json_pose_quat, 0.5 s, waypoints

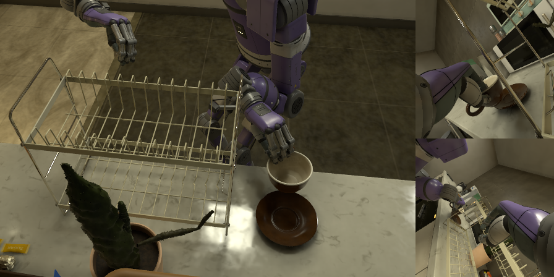R 492 70 255, 19 66 -72, -37 73 57, 13, tips 15 33 124, 21 61 125, 4 61 126, -12 61 122. L 324 448 104, 9 66 -75, -10 -74 -67, 1, tips 15 -35 124, 21 -51 125, 5 -52 124, -13 -60 121. Camera 776 754 799, -40 -50 -77, -78 62 0
{"right": {"position": [0.492, 0.070, 0.255], "rotation": [0.157, -0.144, 0.917, 0.337], "gripper": 0.013, "thumb": [0.015, 0.033, 0.124], "index": [0.021, 0.061, 0.125], "middle": [0.004, 0.061, 0.126], "ring": [-0.012, 0.061, 0.122]}, "left": {"position": [0.324, 0.448, 0.104], "rotation": [0.356, -0.932, 0.063, -0.023], "gripper": 0.001, "thumb": [0.015, -0.035, 0.124], "index": [0.021, -0.051, 0.125], "middle": [0.005, -0.052, 0.124], "ring": [-0.013, -0.060, 0.121]}}

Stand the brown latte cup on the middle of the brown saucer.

{"right": {"position": [0.491, 0.070, 0.255]}, "left": {"position": [0.360, 0.506, 0.092], "rotation": [0.317, -0.928, 0.185, -0.068], "gripper": 0.000, "thumb": [0.016, -0.054, 0.117], "index": [0.020, -0.038, 0.120], "middle": [0.005, -0.051, 0.124], "ring": [-0.013, -0.058, 0.120]}}
